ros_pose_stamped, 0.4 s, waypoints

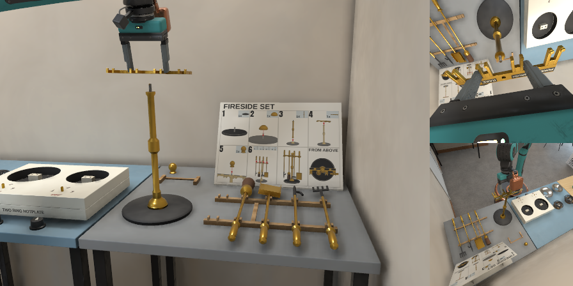R 581 -432 404, 27 6 -96, -13 99 3, 86. Base. Camera -295 -881 425, 93 29 -23, 29 -96 -2
pose: {position: {x: 0.5810, y: -0.4320, z: 0.4040}, orientation: {x: -0.061, y: 0.988, z: 0.022, w: 0.140}}
gripper: {position: 0.0861}
base: {forward: 0.0000, left: 0.0000, turn_left: 0.000}

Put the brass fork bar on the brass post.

pose: {position: {x: 0.5616, y: -0.4334, z: 0.3867}, orientation: {x: -0.060, y: 0.983, z: 0.012, w: 0.175}}
gripper: {position: 0.0759}
